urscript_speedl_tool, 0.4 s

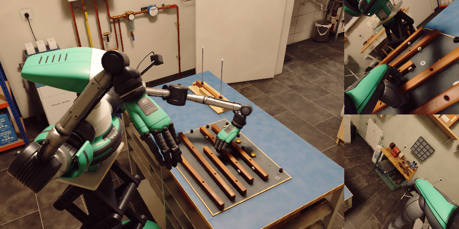R -52 502 566, 0 100 1, 70 1 -72, 96, tips 15 -12 123, 21 106 124, 4 106 125, -13 107 122, -28 104 102. L 202 1042 1156, 2 100 1, 90 -2 44, 36, tips 15 -21 124, 21 -73 125, 4 -72 125, -13 -73 122, -28 -75 109. Base. Camera 1096, -3 58 81, 100 5 0

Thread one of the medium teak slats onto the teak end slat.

speedl(in_tool([0.000, 0.000, 0.000, 0.00, 0.00, 0.00]), a=5) # right
rq_move(0) # right
set_thumb([0.000, 0.000, 0.000]) # right
set_index([0.000, 0.000, 0.000]) # right
set_middle([0.000, 0.000, 0.000]) # right
set_ring([0.000, 0.000, 0.000]) # right
set_little([0.000, 0.000, 0.000]) # right
speedl(in_tool([0.000, -0.001, 0.036, 0.01, 0.00, -0.01]), a=5) # left
rq_move(159) # left
set_thumb([0.000, 0.000, 0.000]) # left
set_index([0.000, 0.000, 0.000]) # left
set_middle([0.000, 0.000, 0.000]) # left
set_ring([0.000, 0.000, 0.000]) # left
set_little([0.000, 0.000, 0.000]) # left
set_base([0.000, 0.000, 0.000])
